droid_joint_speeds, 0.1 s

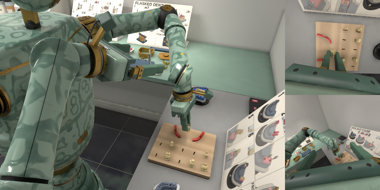R joints 84 38 -44 141 -132 74 24, 370 -2 1287, 43 85 -29, 88 -47 -7, 110. L joints 106 41 -115 112 100 -76 85, 477 178 951, 20 -3 -98, -17 -99 0, 16. Torso joints 345. Base. Camera 548 -469 1533, -29 77 -58, 94 35 0

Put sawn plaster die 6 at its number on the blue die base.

[-0.01, 0.01, 0.01, 0.00, 0.01, -0.01, -0.01, 0.00, 0.05, 0.89, -0.13, 0.67, -1.20, -0.03, -0.64, 1.00, 0.000, 0.000, 0.000, 0.00]
